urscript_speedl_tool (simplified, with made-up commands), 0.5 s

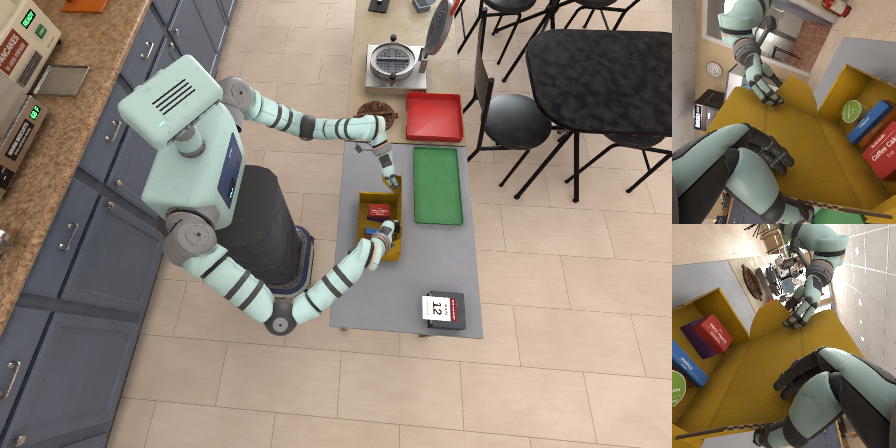R 161 959 348, 46 89 7, 29 -22 93, 38, tips 11 4 104, 18 55 105, 4 54 106. L 175 959 543, 45 88 -14, -13 22 97, 38, tips 11 -4 104, 18 -56 105, 4 -55 105. Base. Camera 1171, -3 93 38, 100 3 0

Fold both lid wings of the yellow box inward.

right: speedl(in_tool([0.017, 0.009, 0.000, -0.04, -0.07, -0.01]), a=5)
right: rq_move(201)
right: set_thumb([-0.002, -0.010, 0.000])
right: set_index([0.000, -0.015, 0.000])
right: set_middle([0.000, -0.020, 0.000])
left: speedl(in_tool([0.017, -0.010, 0.002, 0.01, -0.06, 0.00]), a=5)
left: rq_move(205)
left: set_thumb([0.000, 0.003, 0.000])
left: set_index([0.000, 0.015, 0.000])
left: set_middle([0.000, 0.014, 0.000])
set_base([0.000, 0.000, 0.000])
